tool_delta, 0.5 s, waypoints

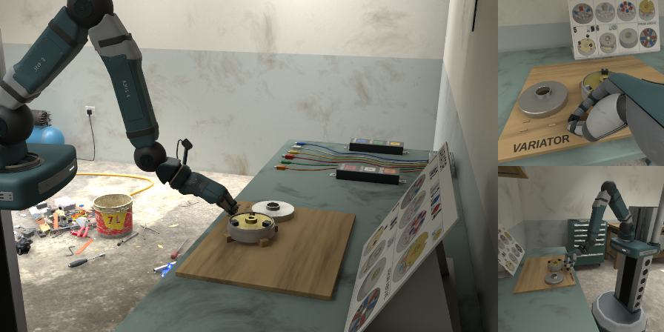R -45 518 1270, 48 73 48, 70 0 -72, 2, tips 15 35 124, 16 59 125, 7 44 65. Base. Camera 1382, 0 31 95, 100 0 0

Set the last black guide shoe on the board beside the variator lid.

R493497509500500500503t500497500i500503500m500500500 B500500500
